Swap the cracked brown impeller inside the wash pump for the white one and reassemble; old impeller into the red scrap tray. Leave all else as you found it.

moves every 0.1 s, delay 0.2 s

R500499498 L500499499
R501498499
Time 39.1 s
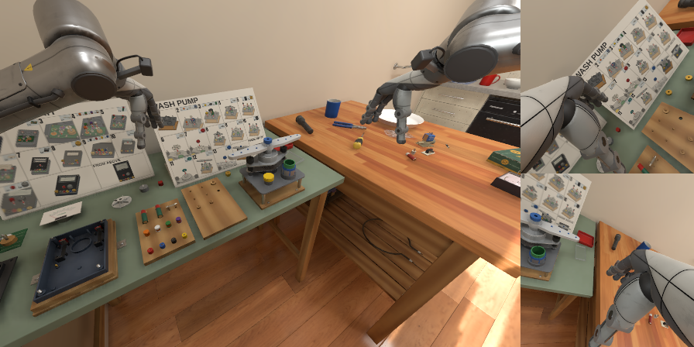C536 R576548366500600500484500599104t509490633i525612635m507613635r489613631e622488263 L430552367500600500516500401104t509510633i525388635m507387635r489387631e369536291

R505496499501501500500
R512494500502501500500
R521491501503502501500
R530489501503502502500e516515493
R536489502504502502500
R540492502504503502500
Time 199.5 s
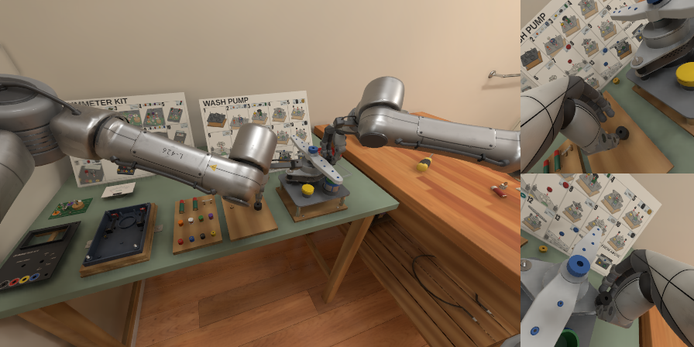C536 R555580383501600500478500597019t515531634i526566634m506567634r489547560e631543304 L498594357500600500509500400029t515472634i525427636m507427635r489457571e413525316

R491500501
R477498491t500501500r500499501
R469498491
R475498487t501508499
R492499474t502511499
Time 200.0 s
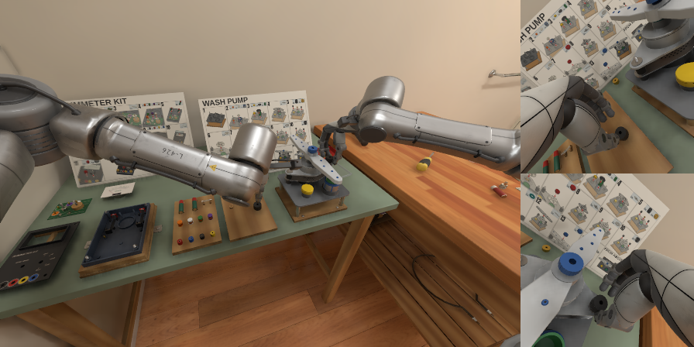C536 R554581386500600500470500595033t514521635i526571635m506571634r489547560e630544305 L498594357500600500509500400029t515472634i525427636m507427635r489457571e412525316

R511499474t501504499i500501500m500501500r500499503
R523498490t500500501r500499505
R527499504t500498501r500499505
R531500506
R522500510i499499500m500492498
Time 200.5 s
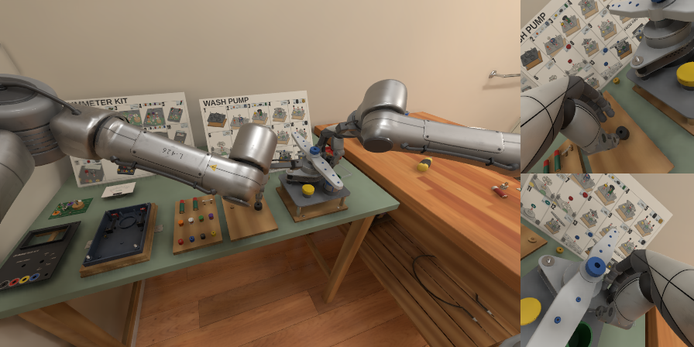C536 R552581378500600501470499595029t515530634i526572635m507578636r489545564e633543302 L498594357500600500509500400029t515472634i525427636m506427635r489457571e413525316

R505500523i497492500m500498500
R487500523i498492499e482507526
R476499507i500498500m500501501r500499502e486505520
R473498493i500501500m500501501r500499503
R470498491i500503500m500501500
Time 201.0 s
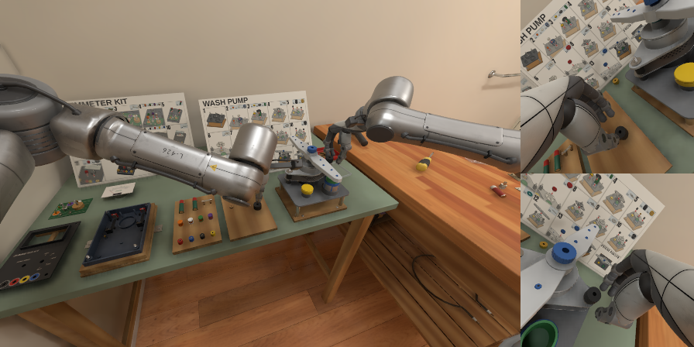C536 R558581387500600500470500595027t515528635i525571635m506572635r489544567e631544303 L498594357500600500509500400029t515472634i525427636m507427635r489457571e413525316

R477498487t501508498i500502500
R492499474t502510498
R510499474t501504499r500500501
R522499491t500500501
R527499505t500498501
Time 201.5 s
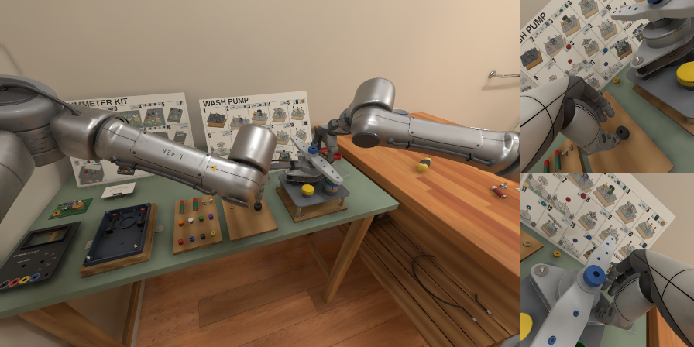C536 R549581381500600500470500596028t515529634i526573635m506573635r489544570e630545306 L498594357500600500509500400029t515472634i525427636m506427635r489457572e413525316

R532500507
R522499510m499492498
R505499523i498493499m500497500
R486499523i499493499m501500500
R476500507i500499500
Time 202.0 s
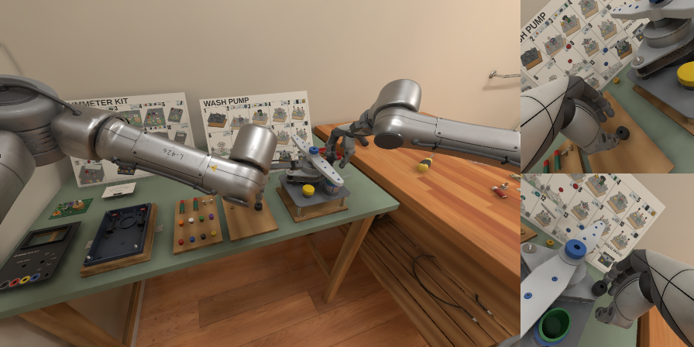C536 R561581381500600500470500595031t515528635i526578636m506573635r489544571e635542298 L498594357500600500509500400029t515472634i525427636m506427635r489457572e413525316

R473499493m500501500r500500501
R470498491e488503515
R476498487t501508498i500501500 L499498498
R492498474t502509498
R511499474t501504499
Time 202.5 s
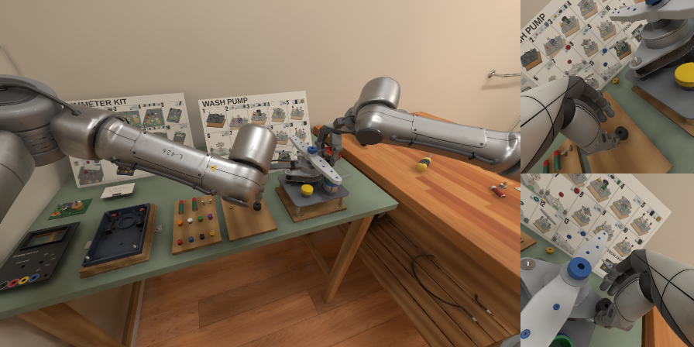C536 R551581385500600500470500595035t514521635i526573635m507573635r489543571e628545307 L498594357500600500509500400029t515472634i525427636m507427635r489457572e412525316

R522499491t500500501
R527499505t500499501
R532500507
R522500511t500499500m499492498
R504499523i498493499m500497499
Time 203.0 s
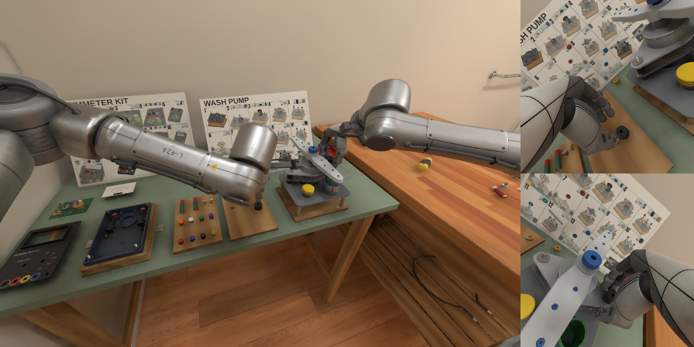C536 R555581379500600501470499595032t515529634i526574635m508579637r489544572e634543301 L498593357500600500509500400029t515472634i525427636m506427635r489457572e413525316

R486499523i499493499m500500501
R477499507i500498500m500501501
R473499493i500501500m500501500
R470498490
R476498487t501508499i500501500
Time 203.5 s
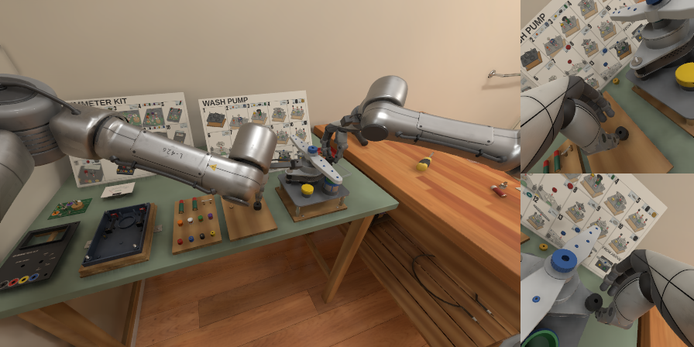C536 R556581387500600500470500596031t514525635i525572635m507573636r489544572e631545304 L498594357500600500509500400029t515472634i525427636m506427635r489457572e413525316

R492499475t502509499
R511499475t501503499e515490480
R523498491
R527498504t500499500
R531500506
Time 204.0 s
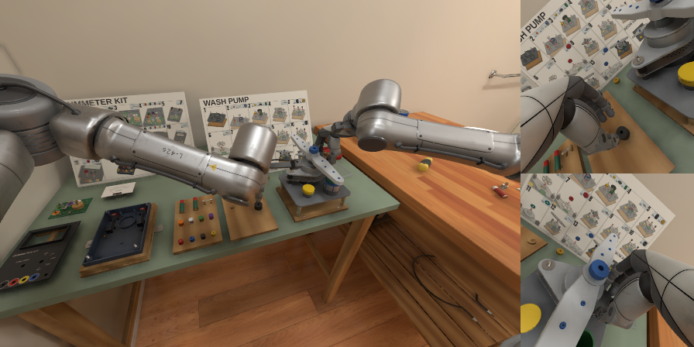C536 R550581379500600500470500596029t515529634i525575636m507573635r489544572e632544303 L498594357500600500509500400029t515472634i525427636m506427635r489457572e413524316

R522500511m499492498
R505500524i498493499
R486499523i499493499m500499500
R476499506i500498500m500501500
R473498493i500501500
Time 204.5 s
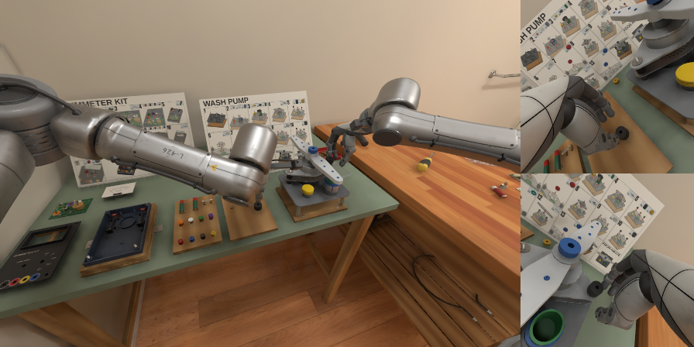C536 R561581383500600500470500595029t515528634i526575636m507573635r489544572e634543300 L498594357500600500509500400029t515472634i525427636m506427635r489457572e413525316

R470498491
R476498487t501508499i500501500
R492499474t502509499
R511499474t501503500
R522498491t500499500
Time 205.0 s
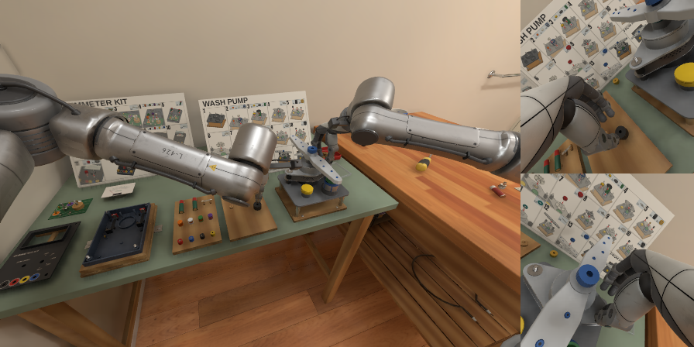C536 R549581384500600500470500595031t515526634i525574635m507573635r489544572e628546308 L498594357500600500509500400029t515472634i525427636m507427635r489457572e413525316

R527499505
R532500507t500499500m499494499
R521500504m499492499
R499499504i499493499m500497500e496499506
R483499504i499491499m500499500e489504517
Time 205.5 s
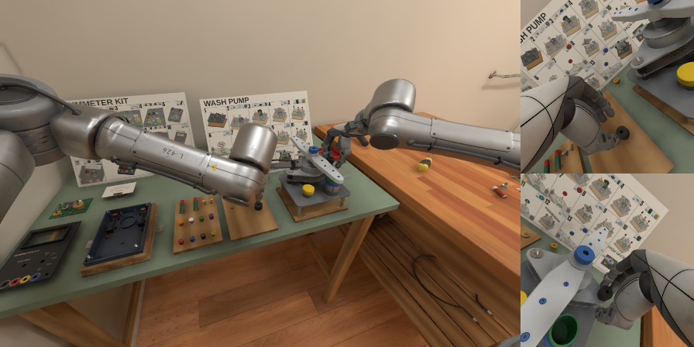C536 R558581380500600500470500595033t515528634i527580636m507575635r489544572e635543299 L498594357500600500509500400029t515472634i525427636m506427635r489457572e414525316

R481498504i499492499m500501500
R488499502
Ri500498499m500501500
Ri500502500
Ri500503500
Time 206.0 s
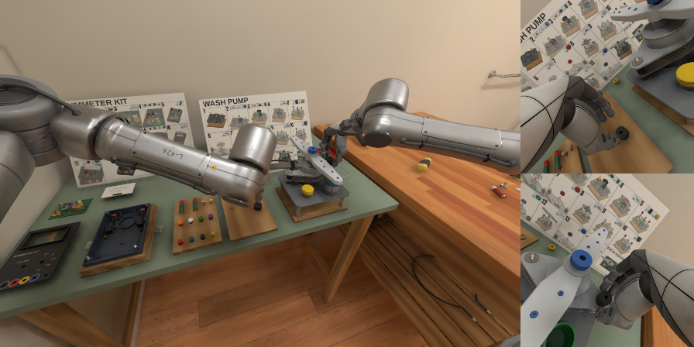C536 R555581382500600500470500596027t515528634i525570635m507573635r489544572e632544303 L498594357500600500509500400029t515472634i525427636m506427635r489457572e413525316

Ri500503501
R502499505
R509498517
R506499516
R492499501
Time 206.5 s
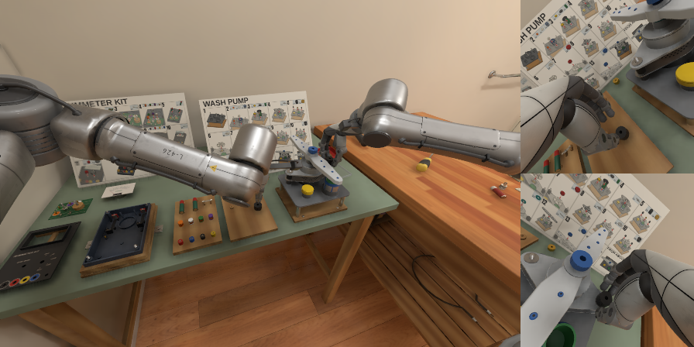C536 R555581383500600500470500596029t515528634i525574636m507573635r489544572e632544303 L498594357500600500509500400029t515472634i525427636m506427635r489457572e413525316

R478499490
R469498491
R475498487t501508499
R492499474t502510499
R511499474t501504500
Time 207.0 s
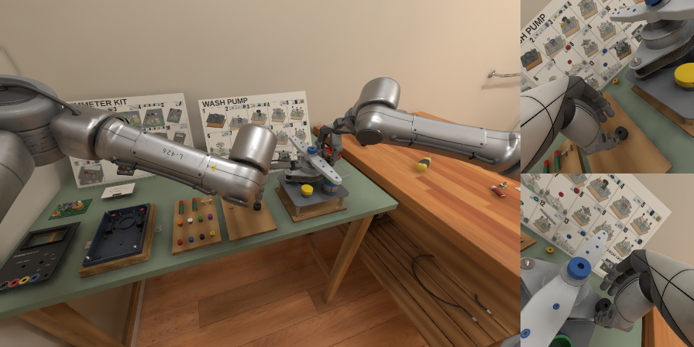C536 R551581385500600500470500595036t514521635i525574636m507573635r489544572e628546307 L498594357500600500509500400029t515472634i525427636m507427635r489457572e412525316

R523498490t500499500
R526499504i500498499
R531500507m499493498
R522500511m499492498
R505499523i499493499
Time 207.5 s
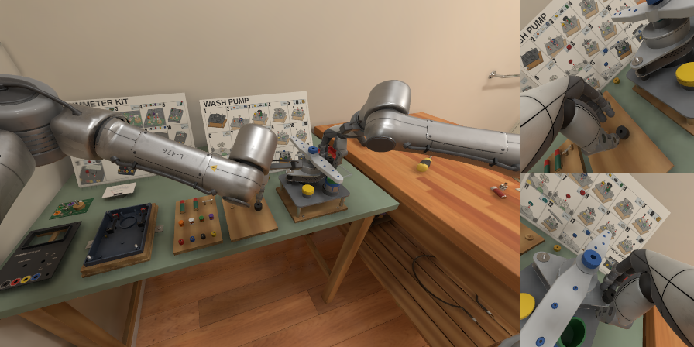C536 R555581379500600501470499595032t515529634i526575636m508580637r489544572e634544301 L498594357500600500509500400029t515472634i525427636m506427635r489457572e413525316

R486498523i499493499m499500500
R476499507i500499500m500501500
R473499493e490502513
R470498491
R476498487t501508499
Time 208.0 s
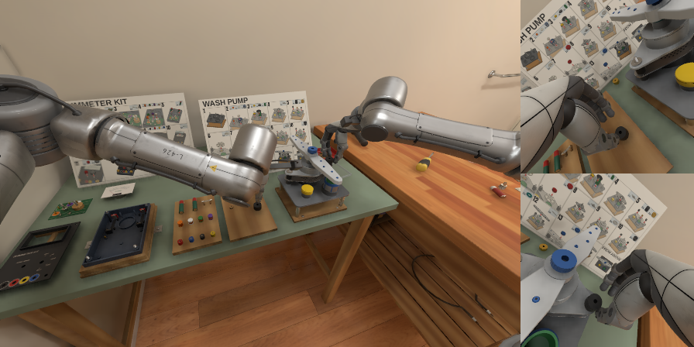C536 R557581387500600500470500596028t515528634i525572635m506572635r489544572e630545305 L498594357500600500509500400029t515472634i525427636m507427635r489457572e413525316

R492499474t502510499
R511500474t501504500
R522499491t500500501
R526498504t500498500
R531500507m499494499
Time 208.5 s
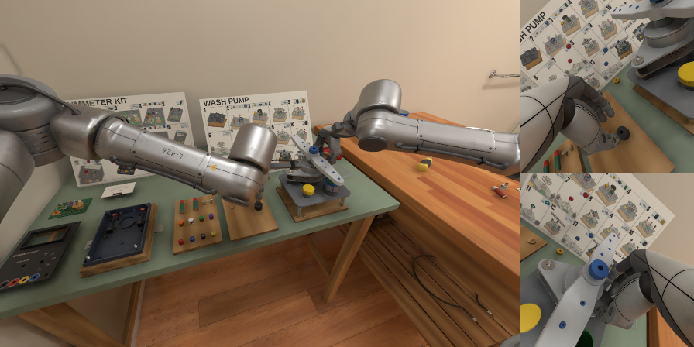C536 R551581378500600501471499596029t515530634i526576636m507574635r489544572e632544303 L498594357500600500509500400029t515472634i525427636m506427635r489457572e413525316

R522500511m499492498
R505499523i498493499m500497499
R487499523i499494499
R477499507i500499500m500501500
R473499493
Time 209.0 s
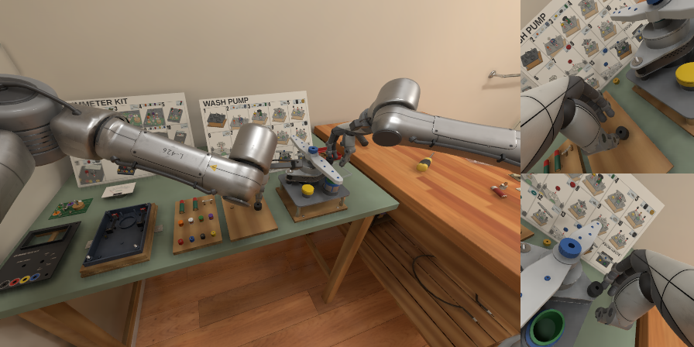C536 R561581382500600500470500595030t515528634i526575636m507572635r489544572e634543300 L498594357500600500509500400029t515472634i525427636m506427635r489457572e413525316

R470498490
R476498487t501508499
R492499475t502510499
R511499474t500503500
R523498490e514492481
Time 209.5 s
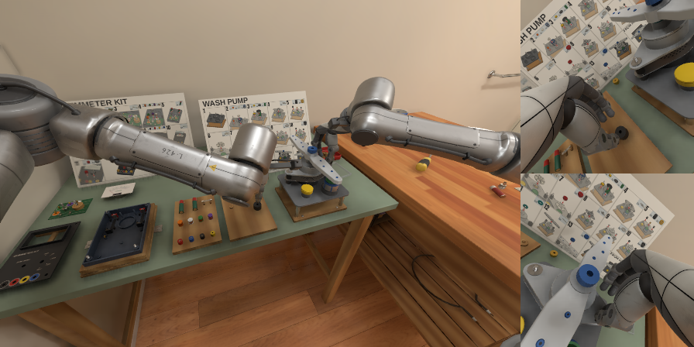C536 R549581384500600500470500595031t515526634i526573635m507573635r489544572e628546308 L498594357500600500509500400029t515472634i525427636m506427635r489457572e413525316

R527499504t500498500e510491485
R532500508t500499500e510491484
R519500505m498491498e505499493
R496500506e492506512
R481500506500490500500i498491498m500499500
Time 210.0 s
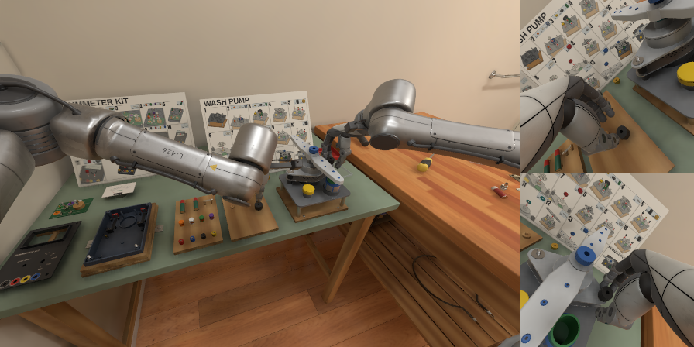C536 R558581380500600500470499595033t515528634i528579636m507576635r489544572e635542298 L498594357500600500509500400029t515472634i525427636m506427635r489457572e414525316

R484499503500472499500i499493498m501501500
R494497501500459500500i499497499
R499498499500454501500i500501501m500501501
R500498500501463501500t500502500i500500501m500497500
R499499500501480501500t501504500i501498500m500496500
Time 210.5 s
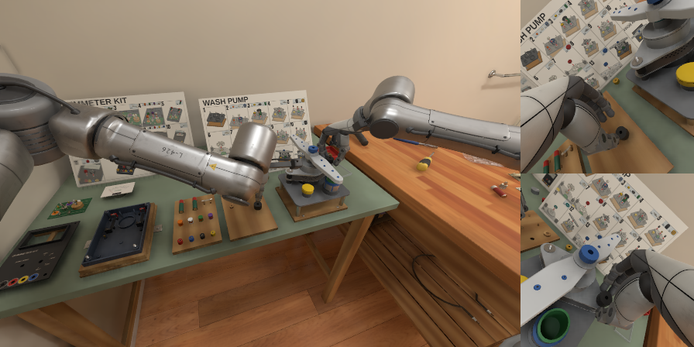C536 R555581382501600500441501581028t515528634i525571634m507573635r489544572e633542301 L498593357500600500509500400029t515472634i525427636m506427635r489457572e413524316

Rt501504500i500495500m500495500
Rt501504500i500496500m500496500
Rt500499500i500496500m500495500
Ri500496500m500495500
Ri500495500m500501500
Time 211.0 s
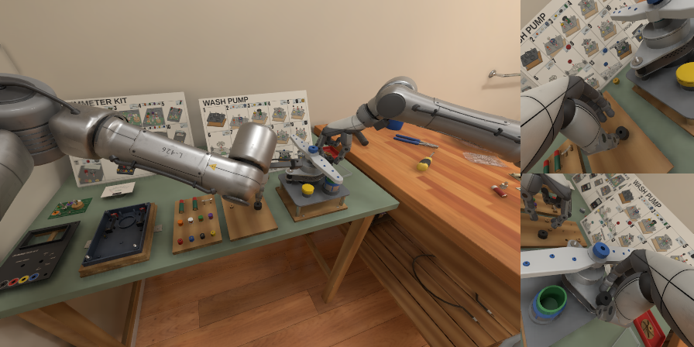C536 R555581382500600501417499556020t515531634i525568635m507568635r489544572e632543302 L498593357500600500509500400029t515472634i525427636m506427635r489457572e413524316

Rt501507498i500498499m500497498
R500499498500512499500t502520494i499493497m499491496r500500497
R500499498499532499500t503526492i498490496m499488495
R499498498500547500500t502524492i498488496m499487495r500500497
R498498498501553500500t502526490i497486494m500487494r500500497
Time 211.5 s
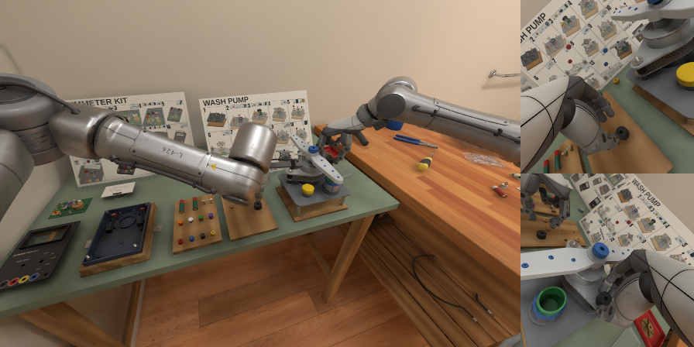C536 R555581382500600500418499558018t516532634i526565635m507566635r489544571e632543302 L498593357500600500509500400029t515472634i525427636m506427635r489457572e413524316

R498498499501554500500t502528488i496484493m500485493r500500497
R497498499501555500500t503530487i496483493r500500497
R497498499501544499500t503530488i496484494r500500497
R498498499501523499500t503530487r500501497
R498498499500508499500t503530487r500501497
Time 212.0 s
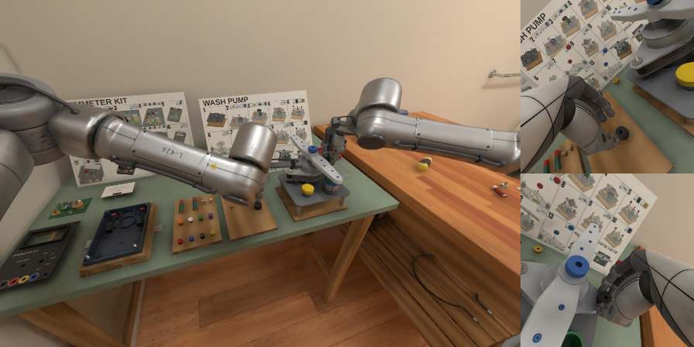C536 R555581382499600500498500600014t516535633i526565635m508565635r489544566e629544306 L498593357500600500509500400029t515472634i525427636m506427635r489457572e413524316

Rt503531487i497485494
Rt503530487m498484492r500501498
Rt503530487
Rt501516495i498492498m499492497
R499498499500500500500t500499500i499500500m501500500r500499501
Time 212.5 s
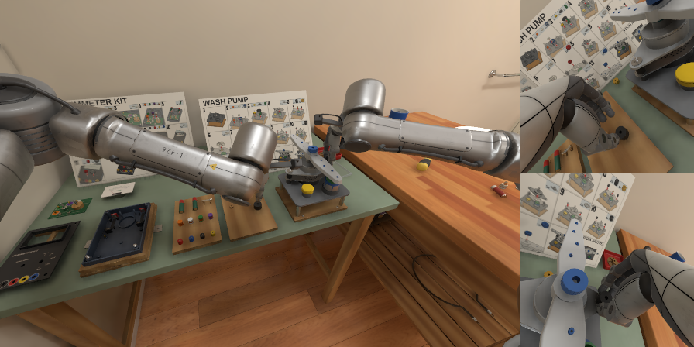C536 R555581382500600500518500598013t516535633i527564635m507565635r489545561e626545310 L498593357500600500509500400029t515472634i525427636m506427635r489457572e413524316

Ri499501500m501501500
hold
R499498499500489500500t500500499i500501500m500500499
R499499499500469500500i500501500m500501500
R500499498500453500500t499496500i500505500m501505500r500500501
R500498498500447501500t499495501i500506500m500507500r500499505e516493479
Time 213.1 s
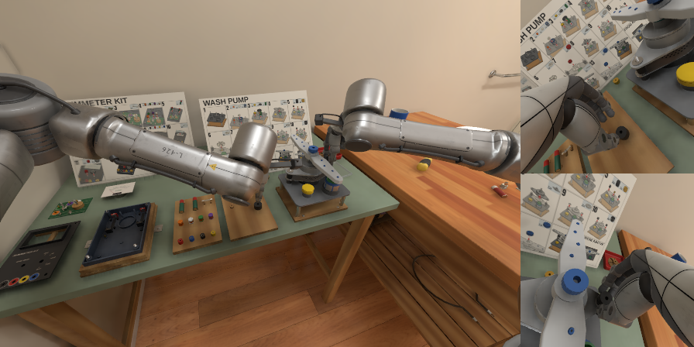C536 R555581382500600500513500599018t516532634i526566635m507567635r489544562e627545309 L498593357500600500509500400029t515472634i525427636m506427635r489457572e413524316

R500498499500446501500t500498501i499496500m499500500r500499509
R500498500501446501500i499496500m499500500
R500499500501457502500t500501500i499495500m499500500
R499498500500477502500t501507499i499498499m500498499
R499498498500493501500t502520495i499492497m500491497r500501498
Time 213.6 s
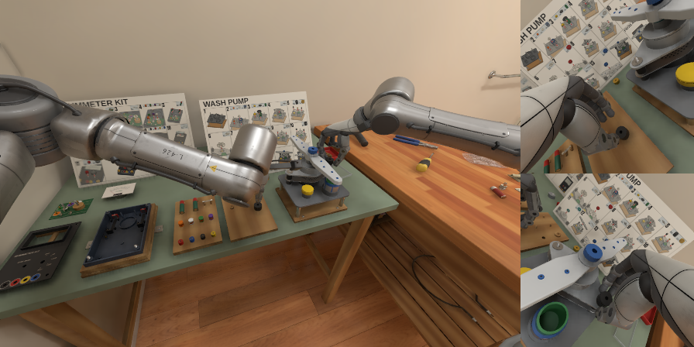C536 R555582382502600500431501572024t515529634i526567635m507571635r489543570e633543302 L498594357500600500509500400029t515472634i525427636m506427635r489457572e413525316

Rt503531489i498486495m499485494r500500497
Rt502524492i498488496m499490497r500500497
Rt502522492i498487496r500500497
R498498499500512500500t502523491i498486495m500492497r500500497
R499499499499532499500t502527490i497484495m500489496r500500497
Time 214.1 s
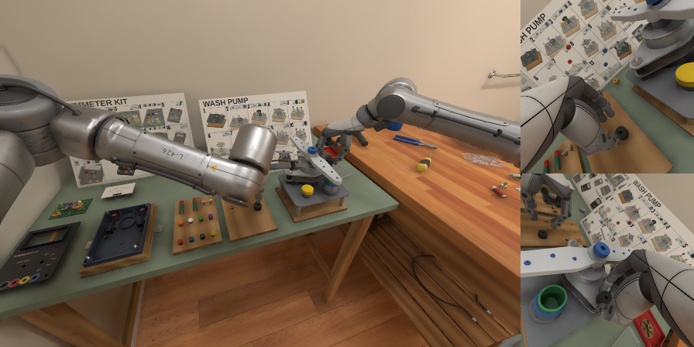C536 R555581382500600501418499557015t516534634i526566635m506566634r489544568e632543302 L498594357500600500509500400029t515472634i525427636m507427635r489457572e413525316

R499499498499547499500t503531488i497483494m500488495r500501497
R498499498500553500500t503532487i496481493m500488495r500501497
R498499499501555500500t503531487m499486494r500501497
R498499500501555500500t503531486i496484493m499486493
R499499500501544499500t503532486r500501498
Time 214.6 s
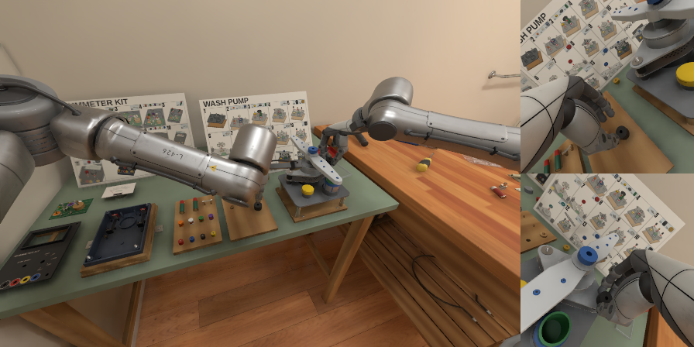C536 R555581382500600499460501592013t516535634i527563635m507566634r489545563e633543302 L498594357500600500509500400029t515472634i525427636m506427635r489457572e413525316

R499499500501524499500t503532486
Rt503533486i496486494m500482492r499501499
Rt503532486i496487495
Rt503532486
Rt501517494i498493497m499490496 L499505499
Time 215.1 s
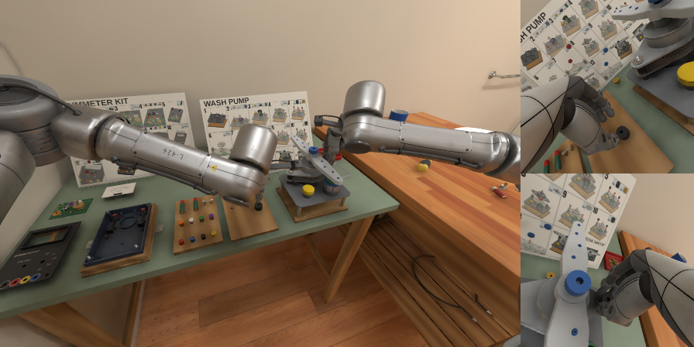C536 R554581382499600501517500599011t516536633i526560634m507567634r489546560e627545310 L498594357500600500509500400029t515472634i525427636m506427635r489457572e414525316

Rt500500499i500500499m499500500r501500500 L499515500
Rt500499500 L500522500
Ri500501500m500501500 L500524500e502516504
Rt500501500e498496501 L500520499t501495500i500504500m500504500
Rt500501500i500501500m500501500 L499515499t501494500i500506500m500505500
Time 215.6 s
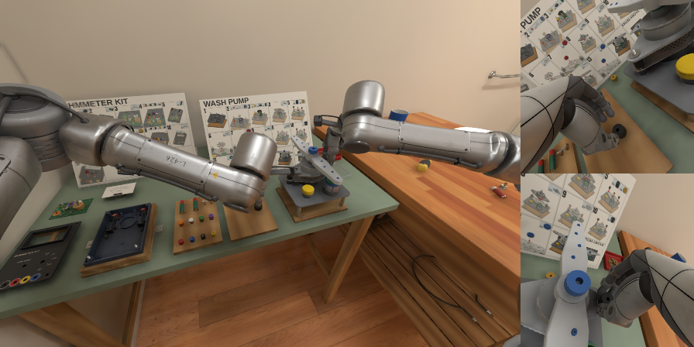C536 R554581382500600501517500598015t516533633i527561634m507568635r489546560e626545310 L498599357500600500509500400029t515472634i525427636m506427635r489457572e414529317

Rt499497500i500505500m500505500r500499501 L499509499t501494500i500506500m500505500
Rt499495500i499510500m500506500r500498505 Lt501495500i500506500m500505500
R501491499t499494500i499511500r500499506 Lt500501500i500506500m500501500
R500478499500499500500t500497500i499506500m500501500r500499506
R502462499500494500500i499501500m500499500r500499506 Lt501490497i499504498m500504498r500500499
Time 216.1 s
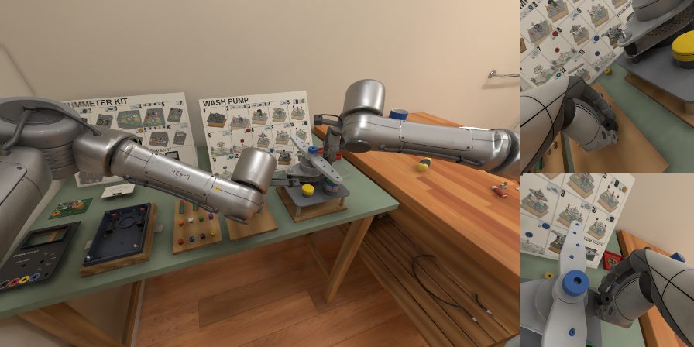C536 R555581382500600500518500598024t515530634i527568635m507573635r489545562e626544310 L498606357500600500509500400018t516467635i525433636m506432636r489457572e414533318

R505450501500486500500t500501500i499499501 Lt502482495i499505497m500507497r500500497
R517452504500478500500 L499493498t501487496i499503498m500505498
R535464510500473500500r500500501 L499482498500498500500t501487497i499505499m500506498r500500497
R549480514500471500500 L500468499500495500500t501486496i499507498m500508497r500500497
R555491516500470500500 L500456500501490500500t501485496r500500497e506471495
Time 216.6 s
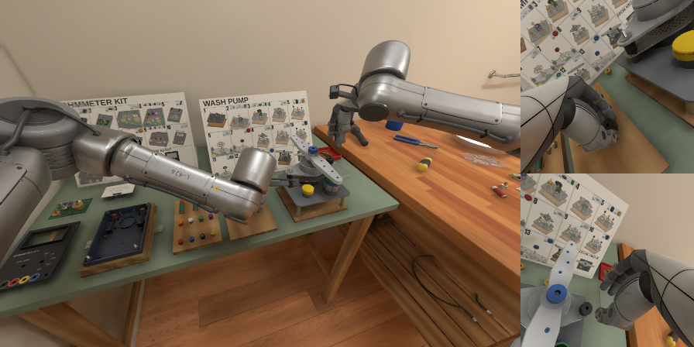C536 R558563384500600500500500600029t515528634i525573635m507574635r489543570e628536306 L498606357500600500509500400015t516465634i526435635m507432635r489456569e414532318

R555497516501471500500 L500450500500485500500t501484495i499508497m499509496r500500497e513465494
R552499516501474501500 L502448501500481500500t502482494i498509497m499510496r500499497
R547499514501480500500 L509453505500478500500t502480493m499511496r500499497
R539500512500485500500 L521460512500477500500t502479493i498510497r500499497
R526499507500491499500 L532473518500477501500t502479493
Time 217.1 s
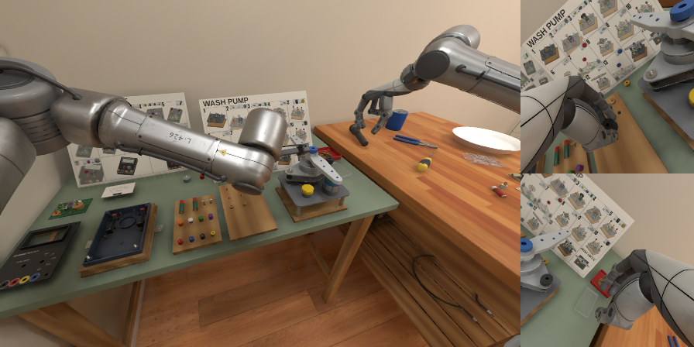C536 R584558392500600500451500587029t515528634i525573636m507573635r489543571e635534295 L498585357500600500529500404015t516465634i526436635m506433635r489456564e418518316

R512499503 L538486522500479501500t502479493m500511495r500499498
L537495522500482500500t502479493i498510496
L532500519501485500500t502479493r500498499e557506499
L525503515501490500500t502479492e549499494
L519505511502493500500t502479493e539499494
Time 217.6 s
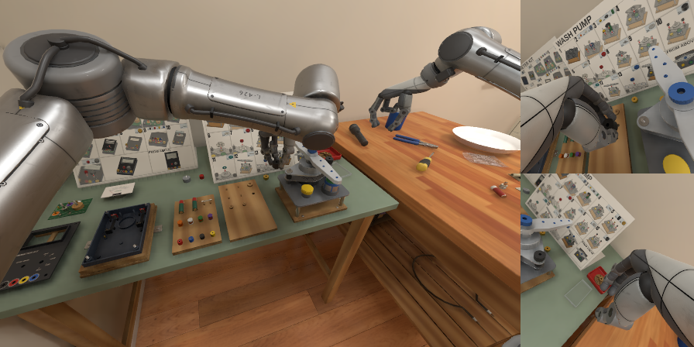C536 R596558396500600500439500579029t515528634i525573636m507573635r489543571e634535297 L513573367500600499562499422014t516465634i526436636m506433635r489455561e444514316

L512505507502496500500t502479493
Lt502479493
Lt501482494i499508497m500509496
Lt501485496i499507498m500508497
L499499498t501485496
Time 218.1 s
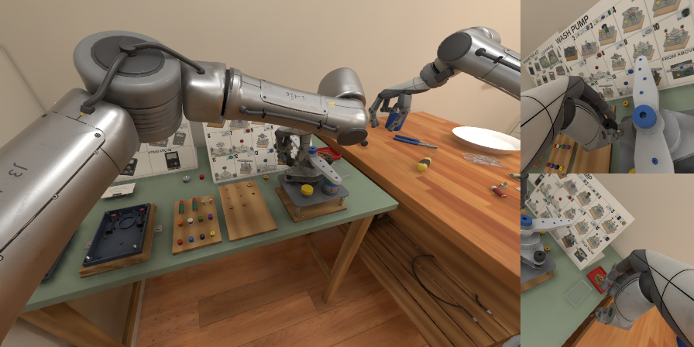C536 R595558395500600500439500579029t515528634i525573636m507573635r489543571e634535297 L522576372500600500571500430014t516465634i525436635m506433635r489453560e460514314

Lt501485496
Lt501485495
L500499499t501485495
R499499498 Lt501485495
Lt501485496
